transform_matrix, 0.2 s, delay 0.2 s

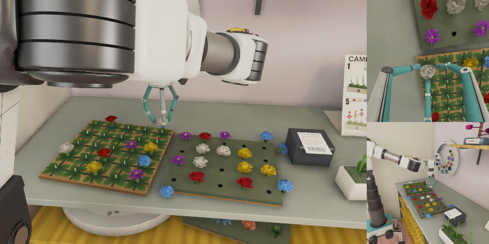R 630 -180 67, 0 0 -100, -71 70 0, 46, tips 0 -29 199, 26 15 199, -25 14 199. Base. Camera -250 -329 604, 85 7 -52, 9 -100 1
matrix: -0.699 -0.715 -0.004 0.630 -0.715 0.699 0.000 -0.180 0.003 0.003 -1.000 0.067; gripper: 0.046; thumb: 0.000 -0.029 0.199; index: 0.026 0.015 0.199; middle: -0.025 0.014 0.199
base: 0.000 0.000 0.000

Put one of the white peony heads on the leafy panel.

matrix: -0.699 -0.715 0.000 0.630 -0.715 0.699 -0.001 -0.180 0.001 0.000 -1.000 0.057; gripper: 0.043; thumb: 0.000 -0.029 0.200; index: 0.024 0.015 0.199; middle: -0.023 0.014 0.199
